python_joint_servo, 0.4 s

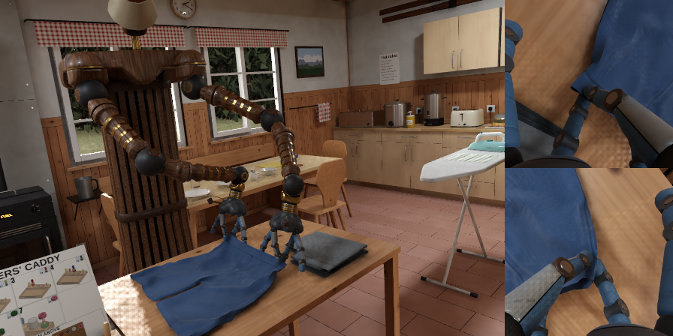R joints -10 52 -99 77 54 -95 -2, 422 158 870, 2 -35 -94, -12 93 -35, 0, tips 0 -6 181, 116 0 177, 1 12 183, -116 0 177. L joints 35 67 -115 61 102 -46 112, 766 186 871, 5 -36 -93, 3 -93 36, 0, tips 0 3 180, 116 0 177, -4 -12 184, -116 0 177. Torso joints 572. Base. Camera 1796 -564 1481, -82 53 -20, 56 82 -10
right.servo_j([-0.179, 0.907, -1.732, 1.345, 0.945, -1.663, -0.028])
right.gripper.move(0.000)
right.move_thumb(0.000, -0.006, 0.181)
right.move_index(0.116, 0.000, 0.177)
right.move_middle(0.001, 0.012, 0.183)
right.move_ring(-0.116, 0.000, 0.177)
left.servo_j([0.613, 1.173, -1.999, 1.059, 1.775, -0.801, 1.955])
left.gripper.move(0.000)
left.move_thumb(0.000, 0.003, 0.180)
left.move_index(0.116, 0.000, 0.177)
left.move_middle(-0.004, -0.012, 0.184)
left.move_ring(-0.116, 0.000, 0.177)
torso.move(0.572)
base.move(0.000, 0.000, 0.000)

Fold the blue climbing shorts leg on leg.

right.servo_j([-0.385, 0.921, -1.668, 1.099, 1.000, -1.653, -0.054])
right.move_thumb(0.000, 0.032, 0.153)
right.move_middle(0.000, -0.041, 0.136)
left.servo_j([0.654, 1.105, -1.930, 0.947, 1.853, -0.861, 1.781])
left.move_thumb(0.000, -0.030, 0.153)
left.move_middle(0.000, 0.045, 0.137)
left.move_ring(-0.115, 0.000, 0.177)
